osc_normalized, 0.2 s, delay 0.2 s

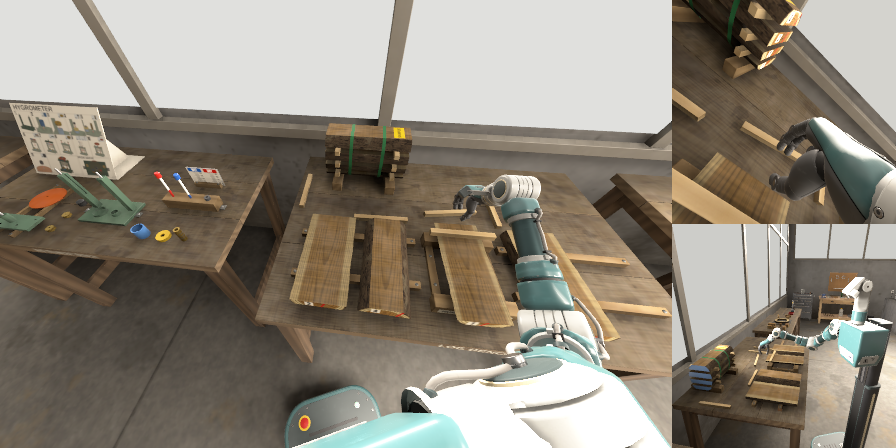R 516 -565 95, 2 -2 -100, 95 -30 2, 35, tips 15 21 125, 24 71 125, 7 72 125, -10 40 66, -21 40 59. Base. Head -15 50. Camera 126 -26 649, 62 -16 -77, -26 -97 0

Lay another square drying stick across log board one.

[0.126, -0.076, -0.110, -0.005, 0.005, 0.051, 0.26, 0.000, 0.000, 0.000, 0.000, 0.000, 0.000, 0.000, 0.000, 0.000, 0.000, 0.000, 0.000, 0.000, 0.000, 0.000, 0.000, 0.000, 0.000, 0.000, 0.000]
